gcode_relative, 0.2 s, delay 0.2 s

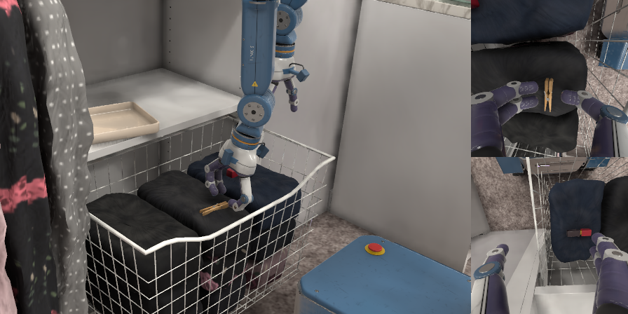R 521 -36 391, 0 0 -100, 0 100 0, 126, tips 0 -75 146, 12 74 147, -12 74 147. L 455 206 267, 20 12 -97, -97 14 -18, 31, tips 0 25 129, 12 -24 131, -12 -24 131. Camera -292 1040 915, 59 -68 -44, -73 -68 6

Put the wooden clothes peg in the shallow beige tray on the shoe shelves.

T2 G91 G1 X-0.4 Y-0.3 Z-7.4 A0.2 B-0.1 C0.2 S30.8
